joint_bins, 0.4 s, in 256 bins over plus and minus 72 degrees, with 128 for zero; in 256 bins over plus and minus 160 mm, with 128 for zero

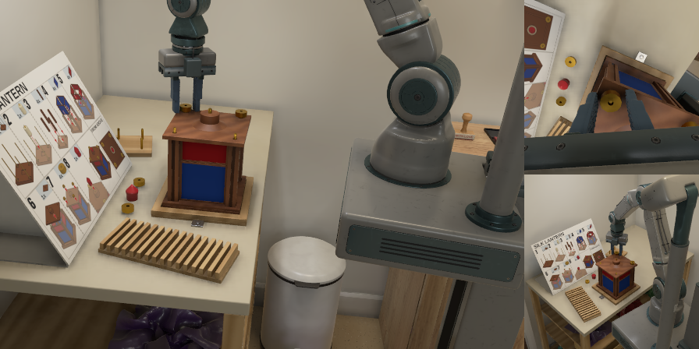R joints 13 28 4 109 -3 43 46, 532 -84 189, 0 0 -100, -81 -59 0, 35. Torso joints 550. Base. Camera 170 1045 619, 14 -89 -44, -98 -20 8

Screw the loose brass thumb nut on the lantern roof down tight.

144 130 149 128 114 130 49 80 128 128 128 128
